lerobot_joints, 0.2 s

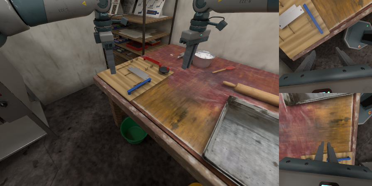R joints 127 32 -122 85 -58 84 12, 656 -241 236, -1 0 -100, -50 87 0, 14. L joints 115 27 -99 86 -69 94 -13, 645 140 238, 0 0 -100, -94 -33 0, 84. Torso joints 605. Base. Head 0 42. Camera 142 -1 516, 74 0 -67, 0 -100 0
{"right_j1.pos": 127.2, "right_j2.pos": 32.3, "right_j3.pos": -121.7, "right_j4.pos": 84.6, "right_j5.pos": -58.3, "right_j6.pos": 84.4, "right_j7.pos": 12.0, "right_grip.pos": 11, "left_j1.pos": 114.8, "left_j2.pos": 27.4, "left_j3.pos": -98.7, "left_j4.pos": 85.7, "left_j5.pos": -68.7, "left_j6.pos": 94.2, "left_j7.pos": -13.1, "left_grip.pos": 66, "t1.pos": 604.6, "forward.pos": 0.0, "left.pos": 0.0, "turn_left.pos": 0.0, "pan.pos": 0.0, "tilt.pos": 42.0}

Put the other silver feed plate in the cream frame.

{"right_j1.pos": 127.3, "right_j2.pos": 32.4, "right_j3.pos": -121.7, "right_j4.pos": 84.7, "right_j5.pos": -58.4, "right_j6.pos": 84.4, "right_j7.pos": 12.1, "right_grip.pos": 11, "left_j1.pos": 114.9, "left_j2.pos": 27.4, "left_j3.pos": -98.7, "left_j4.pos": 85.8, "left_j5.pos": -68.7, "left_j6.pos": 94.2, "left_j7.pos": -13.0, "left_grip.pos": 66, "t1.pos": 604.6, "forward.pos": 43.0, "left.pos": 16.5, "turn_left.pos": 3.5, "pan.pos": -0.2, "tilt.pos": 41.9}
